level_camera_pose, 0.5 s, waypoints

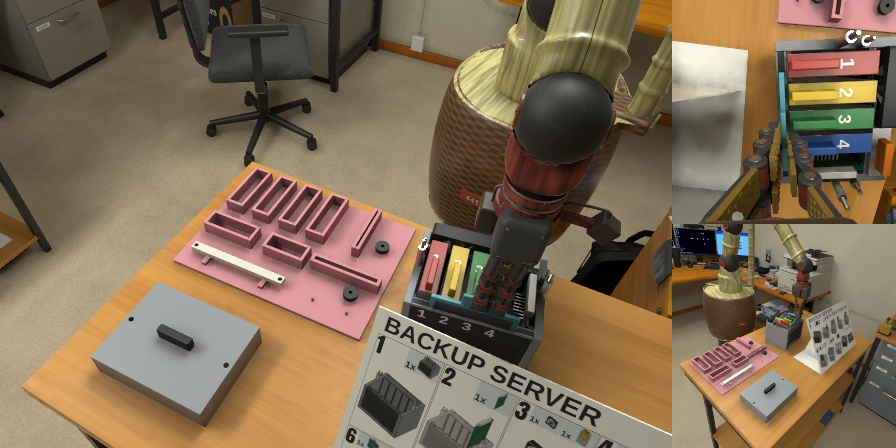R 213 541 387, 0 100 0, 32 0 95, 5. Camera 737, 1 72 69, 100 -2 0
R553635347500600500532500595005

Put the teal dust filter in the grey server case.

R553639347500600500532500595000
